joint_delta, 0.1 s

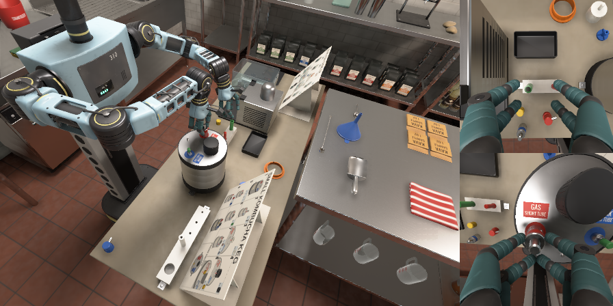R joints 89 2 -87 80 89 -93 163, 436 77 1021, -1 0 -100, 10 -100 0, 27, tips 18 -23 131, 19 20 131, -19 8 127, -19 -8 127. L joints 21 59 -24 119 -128 88 -54, 476 301 953, 34 0 -94, -1 -100 0, 50, tips 19 33 131, 19 -32 131, -19 -32 131, -19 32 131. Torso joints 744. Base. Camera 780 -489 1682, -22 59 -78, 90 42 7

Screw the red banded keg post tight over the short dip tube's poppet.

R498495502477496499270511t500494500i500506500m500514503r500486503 L500500500500500500500500t500500500i500500500m500500500r500500500 B500500500
